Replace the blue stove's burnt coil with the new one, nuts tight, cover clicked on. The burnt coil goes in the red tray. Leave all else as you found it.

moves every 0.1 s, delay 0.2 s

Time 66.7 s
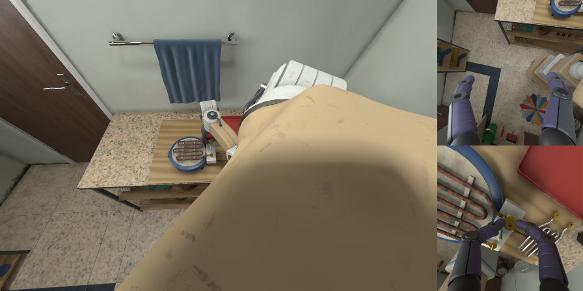C555 R490667370501600500579500562017t500484645i500517646e526608309 L409550199475590535595515529126t500575646i500426647e455485118 E437555

R503499500500445501500
R502499500500445500500
R502499500500445500500
R502499501499443501500
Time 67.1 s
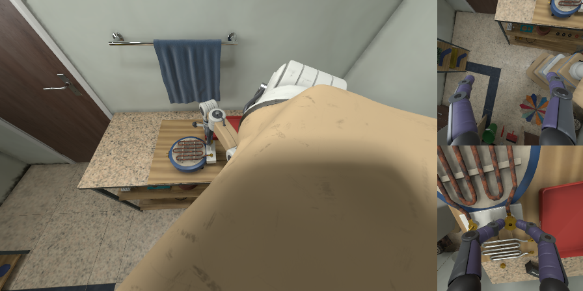C555 R490667370500600500507500600017t500484645i500517646e525608307 L409550199475590535595515529126t500575646i500426647e455485118 E437555

R502498501499443501500
R502498501500444501500
R501498501500445501500
R501498501500443501500
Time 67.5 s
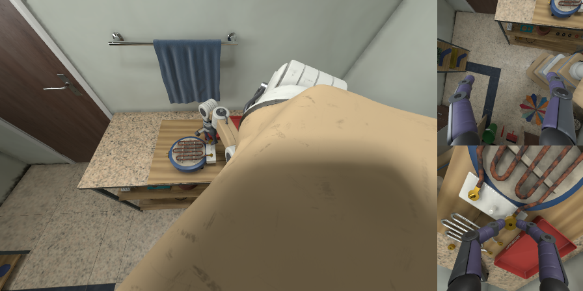C555 R490667370500600500431500572017t500484645i500517646e524608308 L409550200475590535595515529126t500575646i500426647e454485118 E437555

R501497501500443501500
R500497500500443501500
R500497500500444500500e494489529
R500496500500443500500
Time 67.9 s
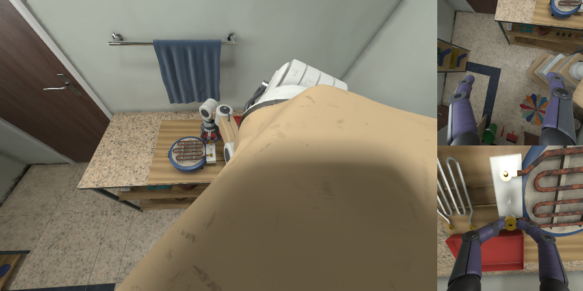C555 R490667370500600500400500497017t500484645i500517646e522607311 L409550200475590535595515529126t500575646i500426647e454485118 E437555

R500496500499443501500
R500496499499445501500e498492519
R500495499500445501500e499495512
R499496498500443501500e500495511
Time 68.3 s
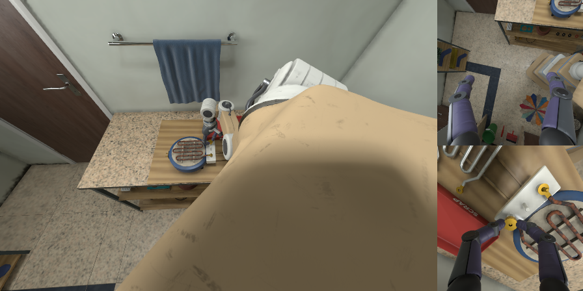C555 R490667370500600500436500424017t500484645i500517646e520605317 L408550200475590535595515529126t500575646i500426647e454485118 E437555

R500496498500444501500e500495513
R500496498500444501500e500495513
R500496498500444501500e500495512
R500496497501448501500e500495512
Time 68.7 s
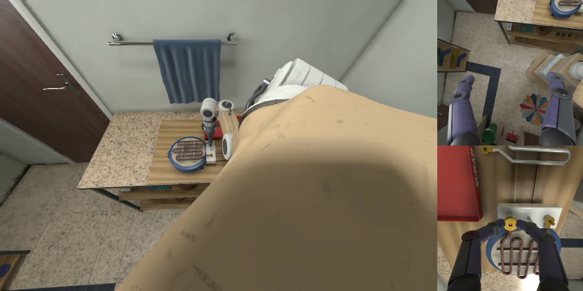C555 R490667370500600500514500401017t500484645i500517646e520605317 L408550200475590535595515529126t500575646i500426647e454485118 E437555

R500496497501468501500e500495513
R500496497500488500500e500495512
Re500494511
R501496497500500501500
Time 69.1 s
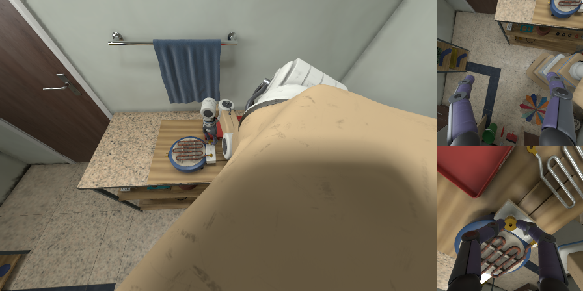C555 R490667370500600500568500426017t500484645i500517646e520605317 L409550200475590535595515529126t500575646i500426647e454485118 E437555

hold
hold
Rt500525487i500464479
Rt500509497i500486495
R500496497t500499500i500501500
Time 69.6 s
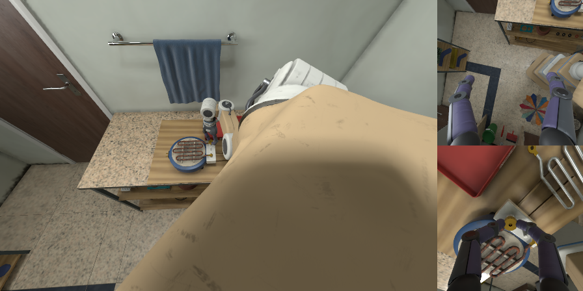C555 R490667370500600500568500427019t500483646i500518646e520605317 L409550200475590535595515529126t500575646i500426647e454485118 E437555

Rt500497500i500503500
Rt500497500i500503500
Ri500502500
hold
Rt500498500i500501500
Ri500502500
Rt500498500
R501496498500504501500
R500494498500523501500
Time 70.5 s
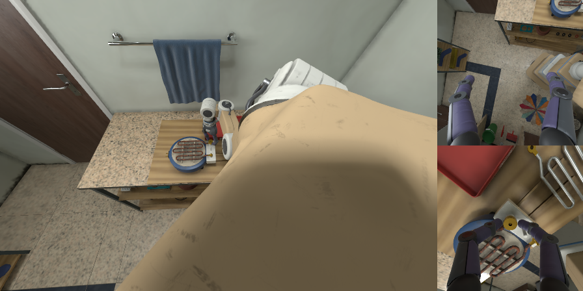C555 R490667370500600500568500427028t500478646i500522646e520605317 L409550200475590535595515529126t500575646i500426647e454485118 E437555

R500493498500544500500
R500494498500553500500
R500497498500555501500
R500499499500555501500
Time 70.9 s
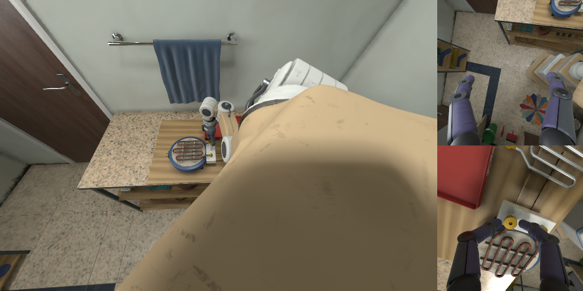C555 R490666370501600500529499404030t500477646i500523646e519606314 L409550200475590535595515529126t500575646i500426647e454485118 E437555

R501499499500554500500
R501499499500554500500
R501500499500554500500
R500499499501555500500
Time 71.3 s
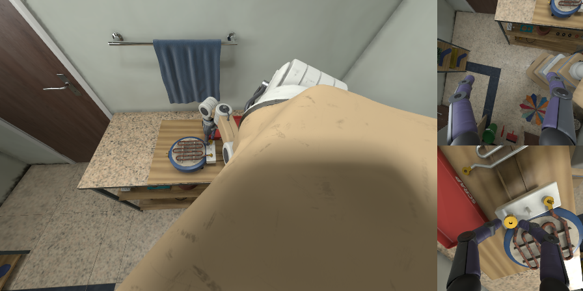C555 R490665370500600499448500414030t500477646i500523646e521607310 L409550200475590535595515529126t500575646i500426647e454485118 E437555

R501499499501555500500
R501500499500554500500
R500500499500554501500
R501500499500556501500
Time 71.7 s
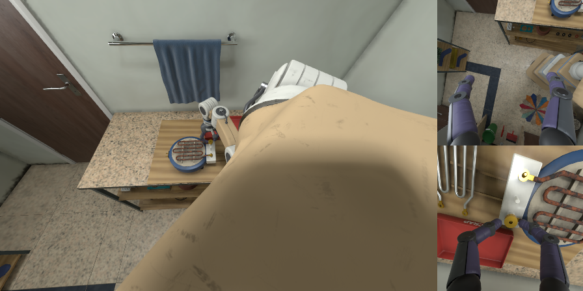C555 R490665370500600500402500480030t500477646i500523646e523608308 L409550200475590535595515529126t500575646i500426647e454485118 E437555

R501500498500556500500
R501500499500554500500
R501500499500555500500
R501500499500555500500
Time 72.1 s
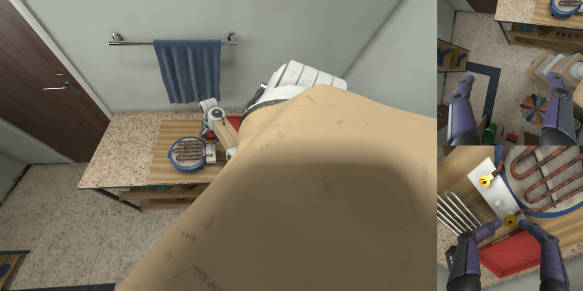C555 R490665370500600500420500560030t500477646i500523646e525608308 L409550200475590535595515529126t500575646i500426647e454485118 E437555

R501500499500554500500
R501500499500554500500
R501500498500555500500
R502500498500555500500
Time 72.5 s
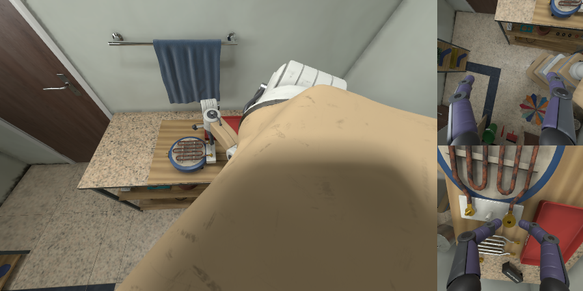C555 R490665370500600500491500600030t500477646i500523646e525608309 L409550200475590535595515529126t500575646i500426647e454485118 E437555

R502500499500555500500
R502500499500555500500
R502500498500554499500
R502500498500556499500
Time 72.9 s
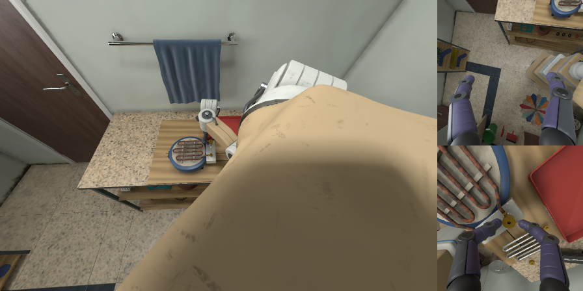C555 R490665370499600500568500573030t500477646i500523646e525607312 L409550200475590535595515529126t500575646i500426647e454485118 E437555

R502499498500555500500
R503499498500556500500
R503499499500556499500e480492509
R502499499500554499500e482494505
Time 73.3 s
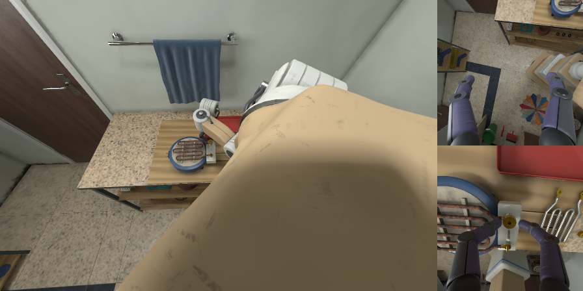C555 R490665370499600500600501498030t500477646i500523646e523606316 L409550200475590535595515529126t500575646i500426647e454485118 E437555

R503500498500555500500e481494505
R503502498500556500500e478494504
R502504498500553500500e477494502
R502502498500532500500e479494502
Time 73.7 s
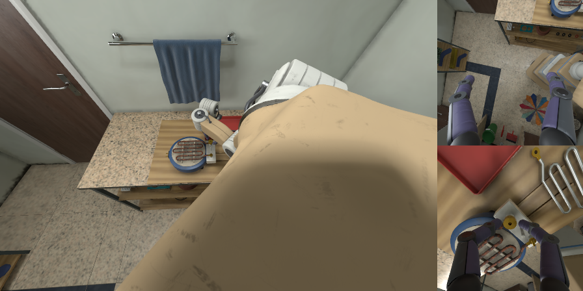C555 R490666370500600500566500425030t500477646i500523646e522605317 L409550200475590535595515529126t500575646i500426647e454485118 E437555

R502500498500511500500
hold
hold
hold
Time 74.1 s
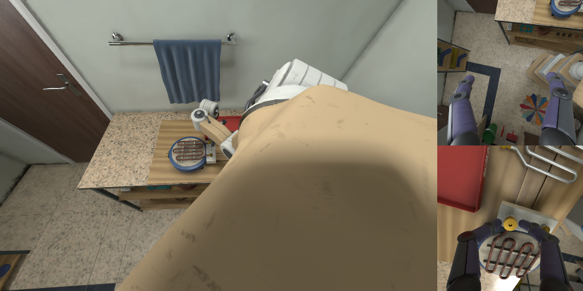C555 R490667370500600500532500405030t500477646i500523646e521605316 L409550200475590535595515529126t500575646i500426647e454485118 E437555

Rt500504500i500496500
hold
Rt500504500i500496500
Rt500501500
Rt500507497i500488496
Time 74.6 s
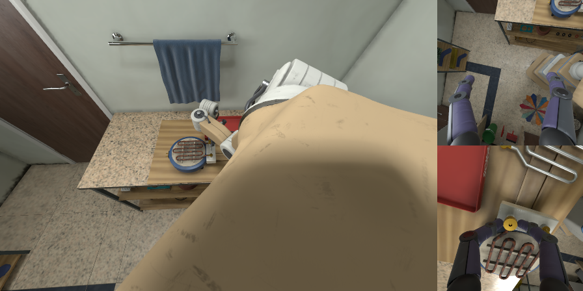C555 R490667370500600500532500405023t500481646i500520646e520605316 L409550200475590535595515529126t500575646i500426647e454485118 E437555

Rt500513495i500479492
Rt500516493i500476489
R503498499t500515494i500477490
Rt500516494i500476490
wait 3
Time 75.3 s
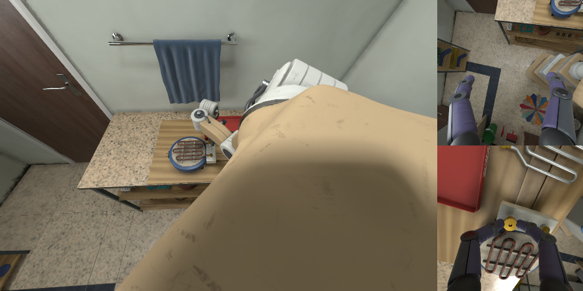C555 R490667370500600500532500405019t500483645i500518646e521605316 L409550200475590535595515529126t500575646i500426647e454485118 E437555

R503498499500488500500
R502499499500466500500
R502499499500450500500t500514494i500478490
R502499499501445500500t500513495i500478491
R502499499501444501500i500479491
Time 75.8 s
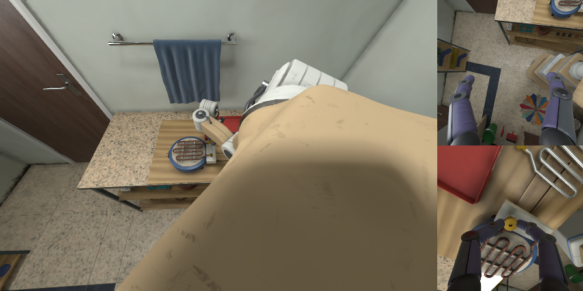C555 R490667370500600499561499421019t500483645i500518646e522606315 L409550200475590535595515529126t500575646i500426647e454485118 E437555

R502499499500444501500
R502500499500444500500t500513495i500480492
R502500499500445501500t500512495i500482492
R502500499500445501500i500483493
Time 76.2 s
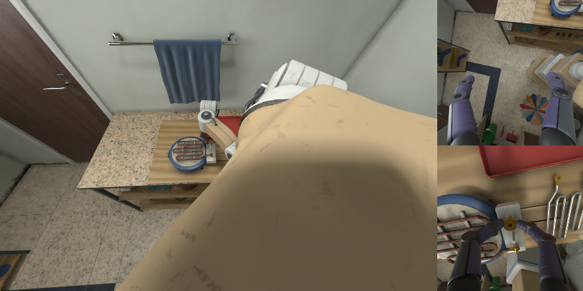C555 R490667370501600500600499493019t500482646i500518646e524607312 L409550200475590535595515529126t500575646i500426647e454485118 E437555

R502500499500444501500t500511496i500485494
R502500499500445500500t500512495i500484494
R502500499500443500500t500514494i500483493
R502500499500444501500
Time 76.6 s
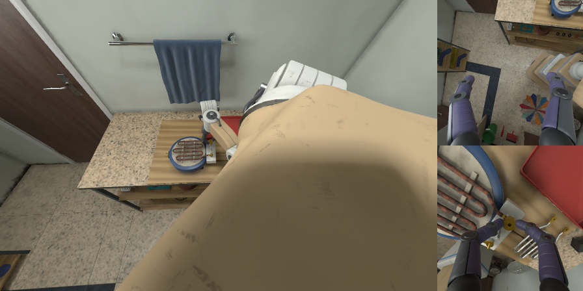C555 R490667370500600500572500569019t500481646i500517646e525608309 L409550200475590535595515529126t500575646i500426647e454485118 E437555

R502500499499444501500
R502500499499444501500t500516494i500482492
R502499499500444501500i500481492
R502499499500444500500
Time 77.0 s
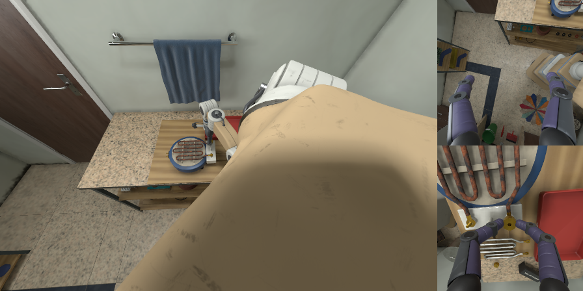C555 R490667370500600500496500600019t500481646i500517646e525608308 L409550200475590535595515529126t500575646i500426647e454485118 E437555

R502499500500445500500
R502499500499445501500t500514494i500481492
R501499500499444501500t500513495i500482493
R501499500500443500500t500512495i500483493
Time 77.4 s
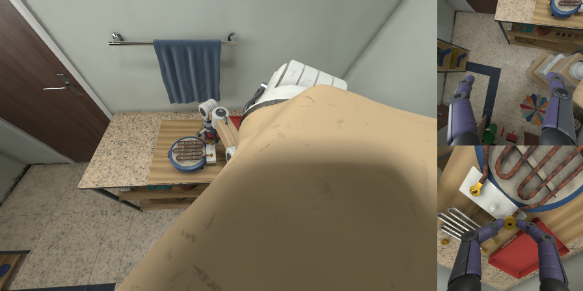C555 R490667370500600501424500565019t500482646i500517646e524608308 L409550200475590535595515529126t500575646i500426647e454485118 E437555

R501498500500444501500
R501498500499445501500
R500497500499444500500t500513495i500481492e493490528
R500497499500444501500t500514494i500479491
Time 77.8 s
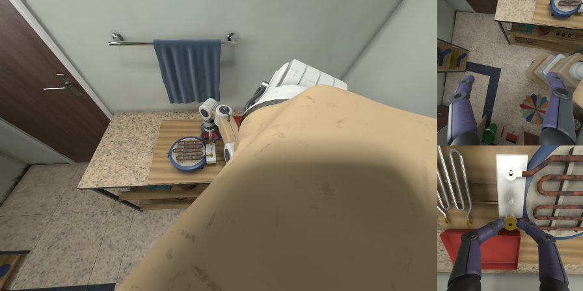C555 R490667370500600500401500486019t500482645i500518646e522607310 L409550200475590535595515529126t500575646i500426647e454485118 E437555

R500497499500444501500
R500496499500445501500e498490524
R500496499499444501500e499492518
R500496499499445500500e499494514
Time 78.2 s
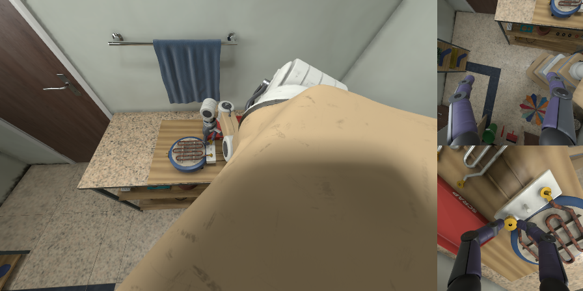C555 R490667370500600501445501417019t500483645i500518646e520605315 L408550200475590535595515529126t500575646i500426647e454485118 E437555

R500496498500445500500t500514494i500478490e500495512
R500497498500445501500e500495512
R500497498500444501500t500515494e500495513
R500496498500456501500i500477490
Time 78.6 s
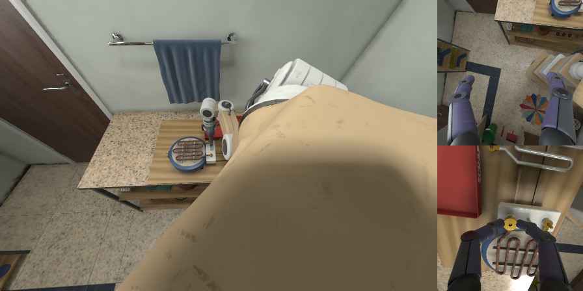C555 R490667370501600500524500403019t500483645i500518646e520605317 L408550200475590535595515529126t500575646i500426647e454485118 E437555

R500496498500479501500
hold
hold
Rt500511496i500482493
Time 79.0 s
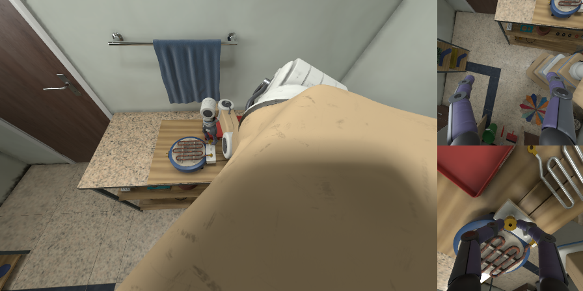C555 R490667370501600500568499427019t500483645i500518646e520604318 L408550200475590535595515529126t500575646i500426647e454485118 E437555

Rt500504499i500494498
Rt500499500i500501500
Rt500497500i500503500
Rt500497500
hold
Ri500501500
hold
R501496497500503501500
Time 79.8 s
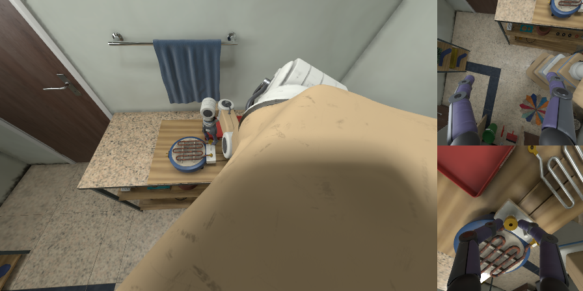C555 R490667370501600500568499427026t500479645i500521646e520604318 L409550200475590535595515529126t500575646i500426647e454485118 E437555

R501494497500523501500t500499500i500501500
R501493498500544501500t500498500
R500494498500554500500
R500497498500555500500
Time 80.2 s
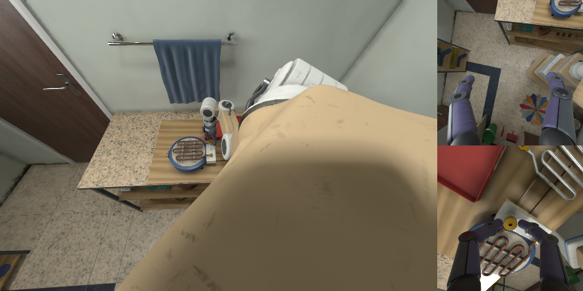C555 R490666370500600500549500413027t500479645i500522646e519605316 L409550200475590535595515529126t500575646i500426647e454485118 E437555

R501499499500556500500
R500499499501556500500
R500499499501554500500
R501499498500555501500
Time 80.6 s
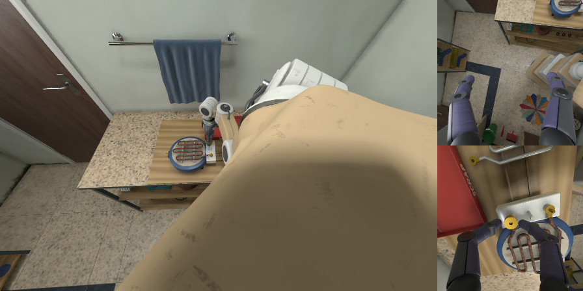C555 R490666370501600499467499406029t500477645i500523646e520607312 L409550200475590535595515529126t500575646i500426647e454485118 E437555

R501499499500554501500
R500500499500554500500
R501500499500555500500
R501499499501555500500
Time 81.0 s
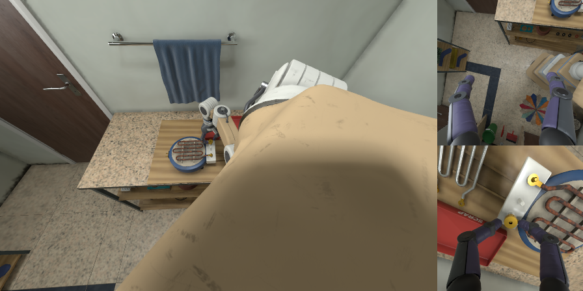C555 R490665370500600499408500461029t500477645i500523646e522608309 L409550200475590535595515529126t500575646i500426647e454485118 E437555

R501500499501554500500
R501500499500556500500
R501500499500555501500
R501500499500554501500
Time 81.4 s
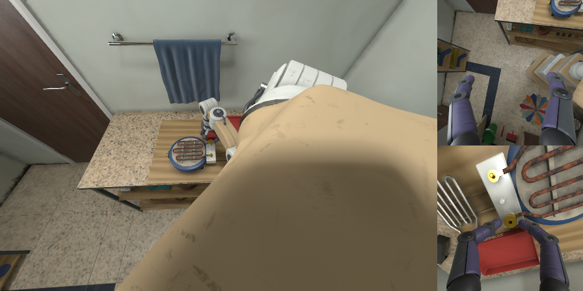C555 R490665370500600500409500542029t500477645i500523646e525608308 L409550200475590535595515529126t500575646i500426647e454485118 E437555

R501500499500554500500
R501500498500555500500
R501500498500556500500
R501501498500555500500
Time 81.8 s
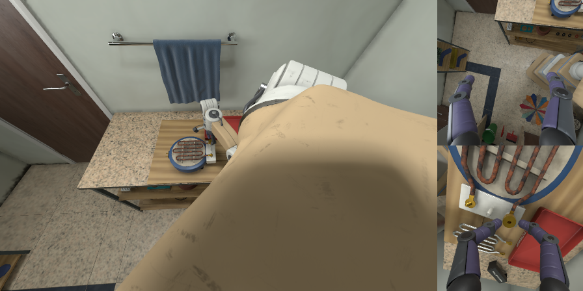C555 R490665370500600500470500595029t500477645i500523646e525608309 L409550200475590535595515529126t500575646i500426647e454485118 E437555

R501501499500554500500
R502500499500556500500
R502499499500555500500e481491519
R502500498500554499500
